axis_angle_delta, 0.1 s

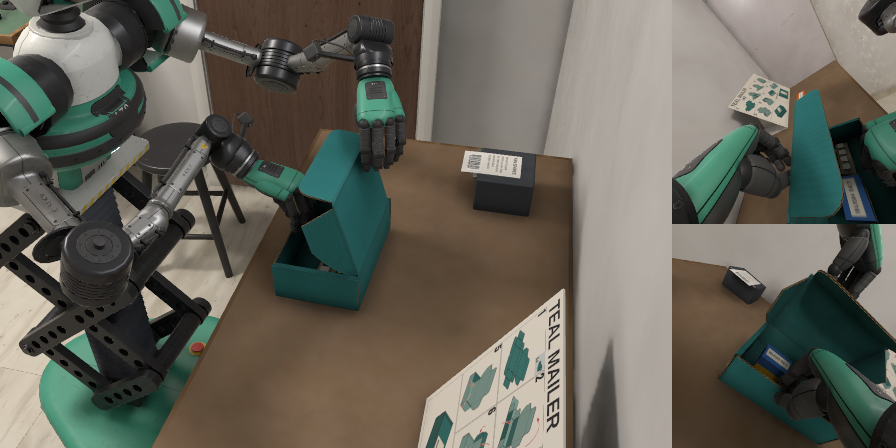R 456 21 64, 24 1 -97, 97 7 24, 0, tips 15 40 124, 20 52 126, 5 53 125, -12 52 122, -28 52 109. L 581 45 200, 8 -19 -98, -39 90 -20, 4, tips 15 -38 124, 21 -56 125, 4 -57 125, -13 -57 122, -27 -59 109. Base. Camera 870 -901 861, -27 73 -63, 94 33 -2

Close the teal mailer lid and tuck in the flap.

right position: 0.0 0.0 0.0; rotation: 0.73 -0.07 -0.68 0.3; thumb: 0.4 3.3 -1.8; index: -0.1 -2.0 -0.9; middle: 0.0 -0.7 -0.4; ring: 0.1 -0.5 -0.2; little: 0.1 -0.1 0.0
left position: -0.5 0.0 -0.1; gripper: 0.4; thumb: 0.1 0.0 0.0; index: 0.0 0.0 0.0; middle: 0.0 0.0 0.0; ring: 0.0 0.0 0.0; little: 0.0 0.0 0.0
base: 0.0 0.0 0.0
